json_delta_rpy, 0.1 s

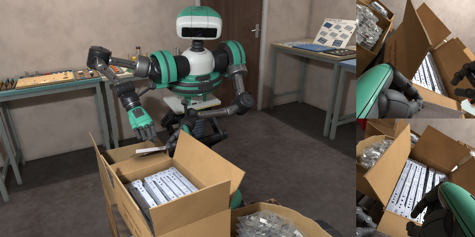R 472 -427 979, 7 22 -97, 100 -4 7, 0, tips 16 37 123, 16 59 124, 6 43 72, -10 40 65, -22 39 58. L 447 -360 923, 15 -97 -21, -98 -18 11, 0, tips 15 -44 124, 17 -53 126, 7 -45 63, -10 -43 56, -22 -42 51. Base. Camera 1391 -743 1483, -83 38 -40, 44 90 -5

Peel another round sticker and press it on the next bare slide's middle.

{"right": {"position": {"x": -4.9, "y": 3.9, "z": -1.7}, "rotation": {"roll": 0.9, "pitch": 0.2, "yaw": 0.2}, "grip": 0.06, "thumb": {"thumb_x": -0.4, "thumb_y": -5.6, "thumb_z": 1.8}, "index": {"index_x": -0.9, "index_y": 4.0, "index_z": 1.6}, "middle": {"middle_x": 0.0, "middle_y": 0.0, "middle_z": 1.4}, "ring": {"ring_x": 0.0, "ring_y": 0.0, "ring_z": 1.5}, "little": {"little_x": -0.5, "little_y": 0.0, "little_z": 1.4}}}
